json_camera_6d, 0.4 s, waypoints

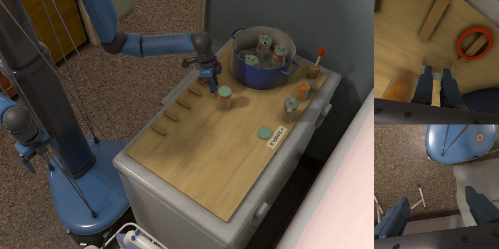R -480 113 1203, 1 57 82, 59 -66 46, 94. L 107 -157 1446, 24 60 76, 27 -79 55, 17. Base. Camera 2000, -1 -57 -82
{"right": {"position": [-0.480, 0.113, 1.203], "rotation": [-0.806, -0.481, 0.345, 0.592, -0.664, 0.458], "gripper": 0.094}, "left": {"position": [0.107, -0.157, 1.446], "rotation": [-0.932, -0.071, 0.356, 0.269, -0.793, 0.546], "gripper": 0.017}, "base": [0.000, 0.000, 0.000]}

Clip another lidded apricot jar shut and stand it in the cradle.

{"right": {"position": [-0.480, 0.113, 1.203], "rotation": [-0.806, -0.481, 0.345, 0.592, -0.664, 0.458], "gripper": 0.094}, "left": {"position": [0.115, -0.199, 1.357], "rotation": [-0.932, -0.071, 0.356, 0.269, -0.793, 0.546], "gripper": 0.000}, "base": [0.000, 0.000, 0.000]}
